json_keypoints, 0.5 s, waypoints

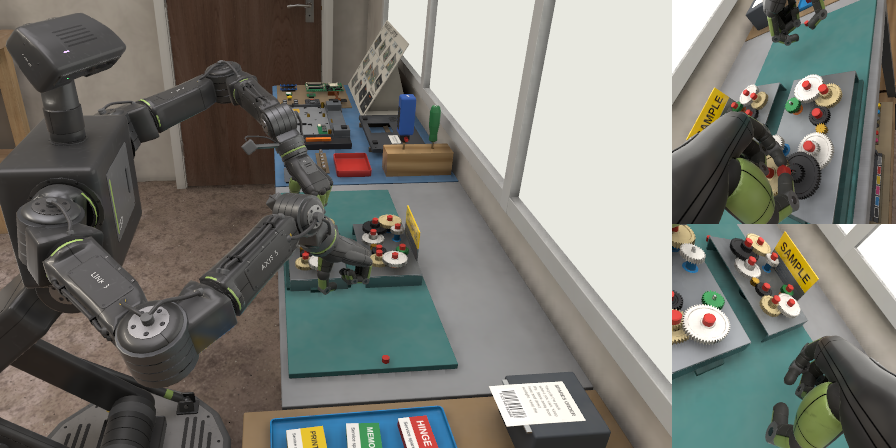R 515 -189 71, -1 0 -100, 86 50 -1, 11, tips 17 28 106, 17 66 108, 6 43 74, -10 41 65, -21 39 59. L 468 64 81, -1 0 -100, -66 75 1, 2, tips 17 -34 106, 18 -57 108, 7 -45 63, -10 -43 56, -22 -42 51. Base. Camera 401 -1081 715, 10 87 -49, 99 -10 2
{"right": {"points": [516.4, -189.2, 191.0, 501.6, -196.9, 71.1, 528.7, -181.1, 70.9], "thumb": [17.2, 28.2, 106.3], "index": [17.3, 65.8, 108.1], "middle": [6.1, 43.4, 74.1], "ring": [-10.0, 41.0, 64.9], "little": [-21.2, 38.6, 59.3]}, "left": {"points": [468.9, 63.3, 201.3, 460.9, 71.8, 81.4, 475.1, 55.4, 81.2], "thumb": [17.4, -34.1, 106.1], "index": [18.4, -57.0, 108.0], "middle": [6.6, -44.5, 62.7], "ring": [-10.4, -43.2, 55.8], "little": [-22.2, -42.1, 50.6]}, "base": [0.0, 0.0, 0.000]}

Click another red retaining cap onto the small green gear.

{"right": {"points": [562.6, -293.5, 163.2, 546.6, -298.6, 43.4, 576.7, -289.4, 43.1], "thumb": [17.6, 27.6, 107.0], "index": [17.4, 66.4, 108.2], "middle": [6.1, 43.5, 74.4], "ring": [-10.0, 40.0, 65.9], "little": [-20.9, 38.7, 59.4]}, "left": {"points": [469.3, 59.4, 197.0, 462.2, 66.8, 77.1, 475.1, 51.5, 77.0], "thumb": [18.0, -39.5, 103.8], "index": [19.7, -50.1, 104.0], "middle": [6.6, -44.6, 62.6], "ring": [-10.7, -42.7, 55.6], "little": [-21.8, -42.1, 50.5]}, "base": [0.1, -0.1, 0.000]}
